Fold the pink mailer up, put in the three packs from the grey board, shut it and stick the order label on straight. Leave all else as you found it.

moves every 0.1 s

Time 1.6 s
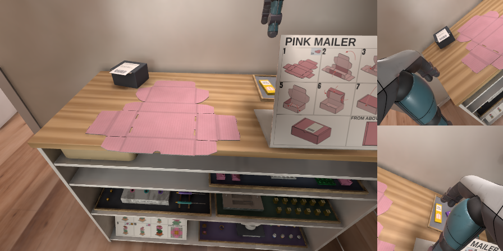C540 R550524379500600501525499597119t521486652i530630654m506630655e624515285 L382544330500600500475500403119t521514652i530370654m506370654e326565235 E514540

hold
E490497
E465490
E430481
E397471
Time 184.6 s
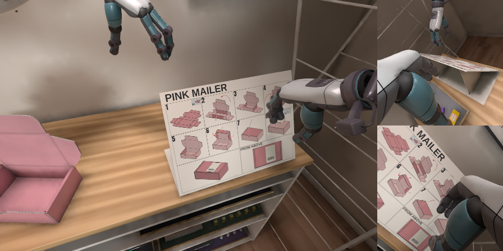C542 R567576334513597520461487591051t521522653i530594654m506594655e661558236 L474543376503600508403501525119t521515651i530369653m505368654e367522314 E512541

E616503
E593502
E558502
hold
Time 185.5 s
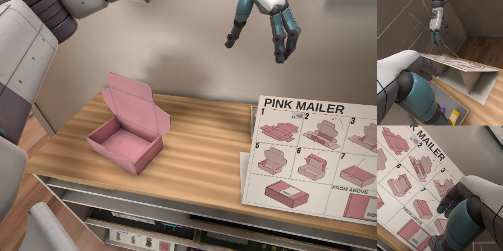C543 R606576294520597512505487599051t521522653i530594654m506594655e648557164 L541543372506600506424501565119t521515651i530369653m505368654e417522363 E538542

L517506506499493500500
L534511511499485500500
L545516514499481501500e527496505
L546515514499481500500e526494504
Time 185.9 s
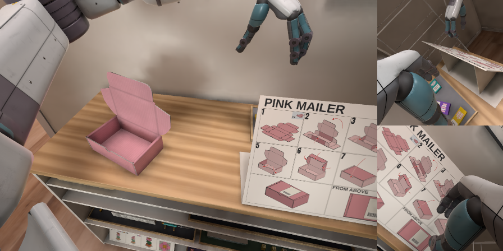C543 R606576294521597512505487599051t521522653i530594654m506594655e648557164 L553547376503600505413501550119t521515651i530369653m505368654e424521365 E538542

L545515514499481500500
L544515514499481499500
L543520513499481500500
L543524513500480500500e528498502
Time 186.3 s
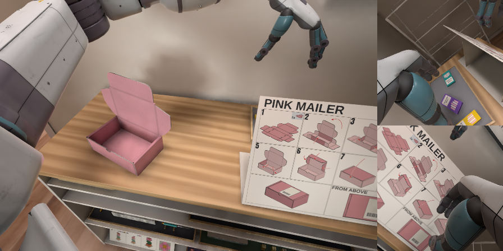C543 R606576294521597512505487599051t521522653i530594654m506594655e648558165 L568553381502600503404501529119t521515651i530369653m505368654e436521367 E538542

L542530512500480500500e526498501
L540535512500481499500e525501501
L535540510500482499500e523505501
L532543509500483499500e522508501
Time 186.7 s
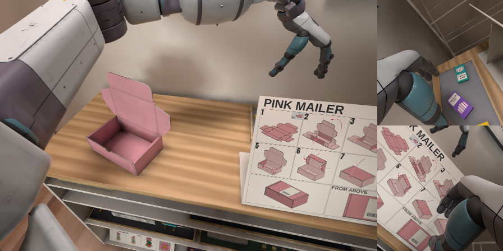C543 R606576294521597512505487599051t521522653i530594654m506594655e647557164 L585568386500600502400500500119t521515651i530369653m505368654e447520367 E538542

L528549508500484499500e522511502
L525550507500485499500e522513501
L523551505500486500500e521512500
L521552504499487500500e523515500
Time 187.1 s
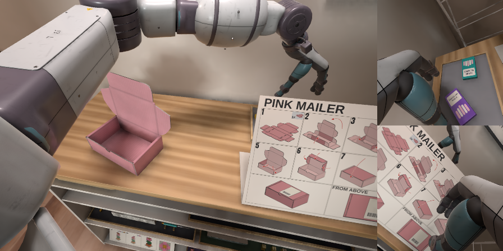C543 R606576294521597512505487599051t521522653i530594654m506594655e648558164 L595588389499600501402499480119t521515651i530369653m505368654e456525367 E538542

L522552505500487499500e523514499
L520550504500488499500
L513532503500492499500
L505514501
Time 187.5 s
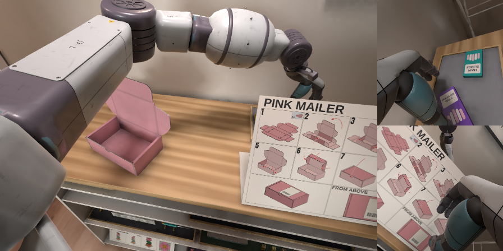C543 R606576294521597512505487599051t521522653i530594654m506594655e647557164 L601604390500600499405499467119t521515651i530369653m505368654e464531367 E538542

hold
hold
hold
hold
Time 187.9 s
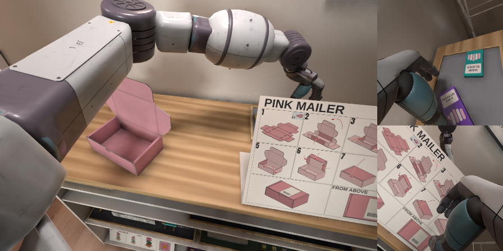C543 R606576294521597512505487599051t521522653i530594654m506594655e648558164 L601604390500600500406500467119t521515651i530369653m505368654e465531367 E538542

hold
L500501501
L500501502
hold
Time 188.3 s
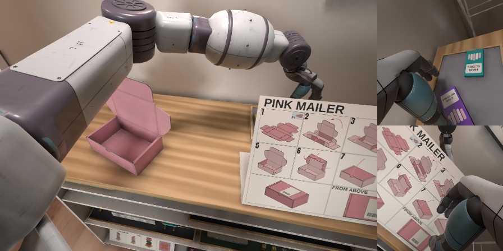C543 R606576294520597512505487599051t521522653i530594654m506594655e648557164 L601604391500600500406500467119t521515651i530369653m505368654e465531367 E538542

hold
hold
L500519499500498501500t500499501i500501501m500501501
L500536498e505514500
L500541498500498500500e505514500
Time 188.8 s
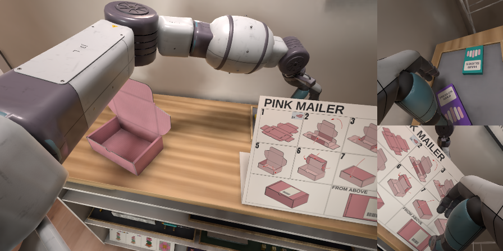C543 R606576294521597512505487599051t521522653i530594654m506594655e648558165 L601611391499600500406499465119t521513652i530369653m505369654e466534367 E538542

L501529500
L501521500501500500500
L499521499
L500513500
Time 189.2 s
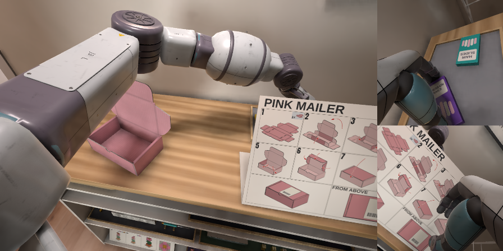C543 R606576294521597512505487599051t521522653i530594654m506594655e648557164 L601620390499600500406500465119t521513652i530370653m505369655e467538367 E538542

hold
L499505500
hold
hold
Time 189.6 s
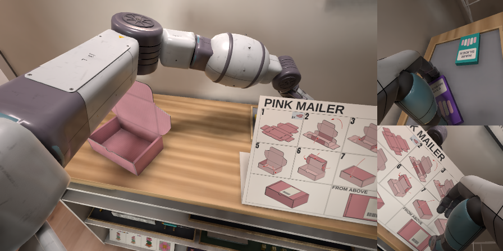C543 R606576294521597512505487599051t521522653i530594654m506594655e648558165 L602622390501600501406501465119t521513652i530370653m506369654e467539367 E538542

L500503500m501500500
L500502500t500498500i500501500m500502500
Lt500495501i500504501m500505500
L500501500t500492501i500507501m500509500
Lt500492501i500508501m500511501
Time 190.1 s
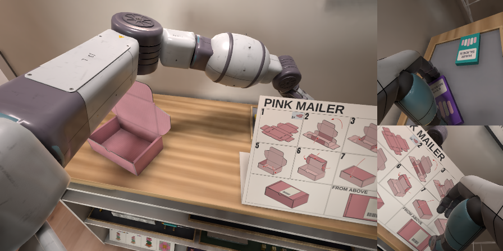C543 R606576294520597512505487599051t521522653i530594654m506594655e648557164 L602622390501600501406501465118t521510653i530373654m506370654e467539367 E538542

Lt500493500m500511501
Lt500499500i501500500m500507501
Li500499500m500506500
Lt500496501i500502501m500501501
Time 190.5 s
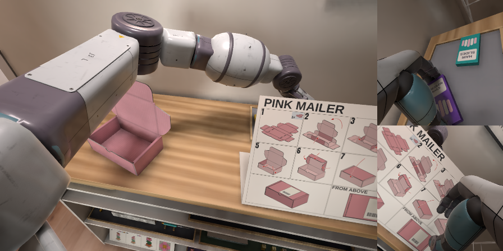C543 R606576294520597512505487599051t521522653i530594654m506594655e648557164 L602621390500600501406501465108t521506653i530377654m506377654e467539367 E538542

Lt500491501i500506501m500502500
Lt500487501i500508501m500503500
Lt500486501i500508501m500505500
hold
L499499500i499509502
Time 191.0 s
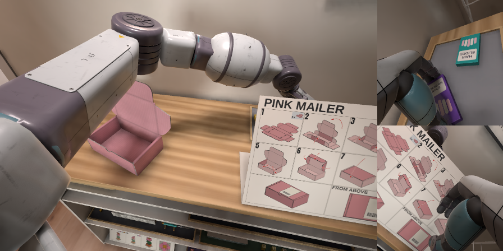C543 R606576294520597512505487599051t521522653i530594654m506594655e648557164 L602621390500600501406501465104t521502653i530378654m506377654e467539367 E538542

L499485500
L500468500e497483500
L500455500e497478500
L498454497e494478500
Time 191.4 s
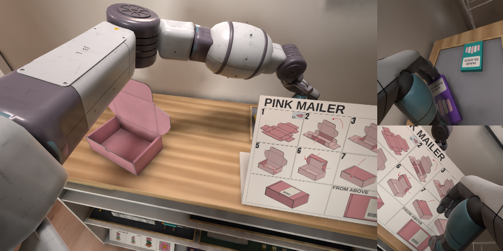C543 R606576294520597512505487599051t521522653i530594654m506594655e648557164 L601611390500600501406500465104t521503653i530378655m505378654e466533367 E538542

L492452493500501500500e487476500
L485450489500502500500e479474500
L480446487500503500500e475472500
L476449483500504500500e472476499
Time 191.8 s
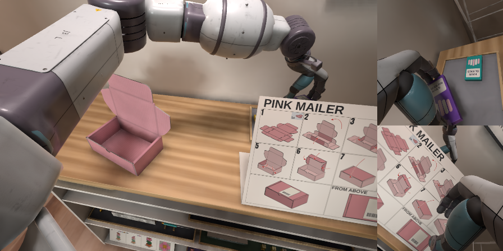C543 R606576294520597512505487599051t521522653i530594654m506594655e648558164 L596592387500600501406500467104t521503653i530378655m505378654e458524367 E538542

L476449483500504500500e472477498
L476446483500504500500
L474447482499504501500
L471450481499504501500e472481496
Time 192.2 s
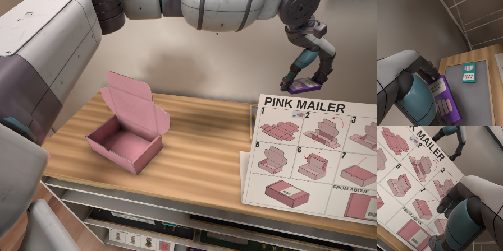C543 R605575293520597512505487599051t521522653i530594654m506594655e647557164 L586570379500600502404501472104t521503653i530378655m505378654e447514366 E538542

L467454480500505501500e469481495
L464458479500506500500e464484494
L458465478500507501500
L454470477500507501500
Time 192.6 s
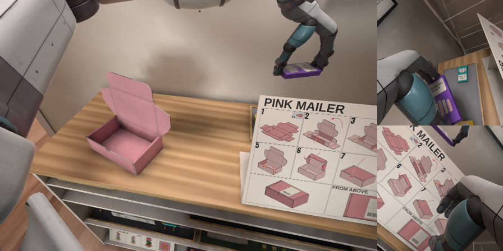C543 R606576294520597512505487599051t521522653i530594654m506594655e648558164 L575556372501600502402501478104t521503653i530378655m505378654e433509364 E538542

L450476477500508501500
L447483477499508500500e452504491
L445488477499508501500e449506489
L445490477500508501500e450508487
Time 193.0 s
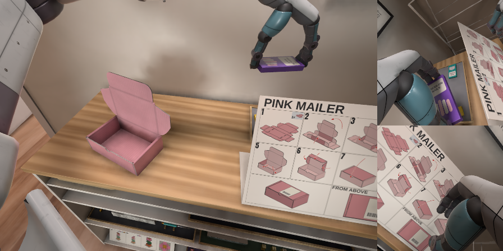C543 R606576294520597512505487599051t521522653i530594654m506594655e647557164 L555547363501600503401501489104t521503653i530378655m505378654e413510360 E538542

L445492476500509501500e451510485
L445493477500509501500
L444493478500509501500
L443497478500509501500
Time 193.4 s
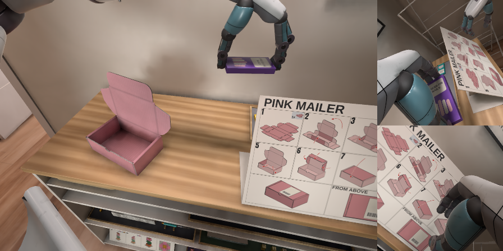C543 R606576294520597512505486599051t521522653i530594654m506594655e647557164 L530544352501600505400501502104t521503653i530378655m505378654e394516353 E538542

L443502480499509501500
L443507482499509501500e453522474
L443513485500510501500e452523470
L444518487500510501500
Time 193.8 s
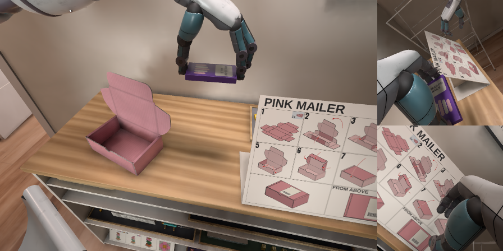C543 R606576294520597512505487599051t521522653i530594654m506594655e648557164 L511545345502600505401501513104t521503653i530378655m505378654e374524343 E538542

L446524489500510501500
L447528492500510501500
L448532494500510501500
L449533496500509501500
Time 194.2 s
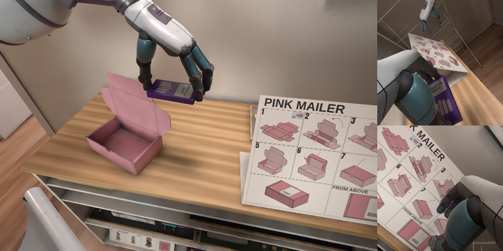C543 R606576294520597512505486599051t521522653i530594654m506594655e648557164 L489554341502600506404501527104t521503653i530378655m505378654e357536328 E538542

L450535499500509501500
L451536503500509501500i500508501
L453537508500508501500e476522461
L455538514500507501500
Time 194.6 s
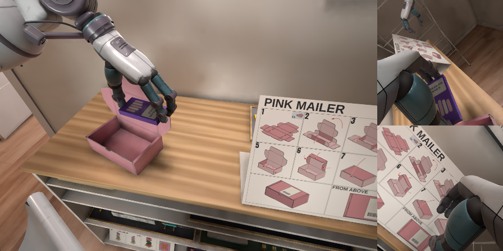C543 R606576294520597512505486599051t521522653i530594654m506594655e648557164 L470568341503600507408500539104t521503653i530378655m505378654e344546311 E538542

L459538521500507501500
L462539527500506501500
L466537532500505501500e493505487
L469537535501504501500e497505493
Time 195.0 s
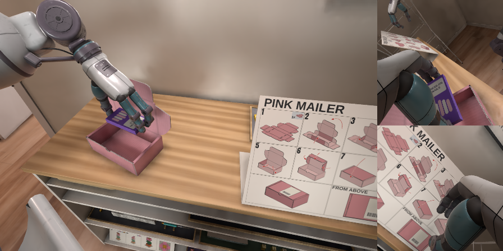C543 R606576294520597512505487599051t521522653i530594654m506594655e648558164 L454583350504600507412501547104t521503653i530378655m505378654e340550301 E538542

L478541534501503501500e501500502
L487541531501502501500e503495507
L495532518500501501500e504497508
L500511508e502501503
